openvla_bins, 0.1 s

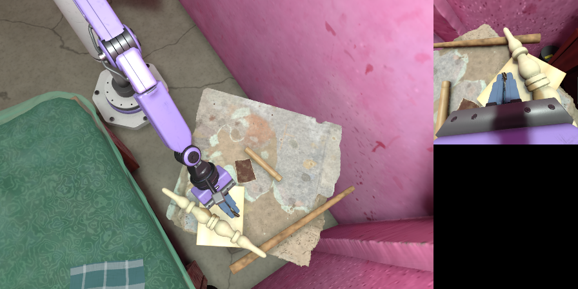R 39 172 890, 49 69 54, -73 66 -18, 8. Camera 1639, 1 -26 -97

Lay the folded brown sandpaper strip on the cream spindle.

128 127 123 128 128 128 24
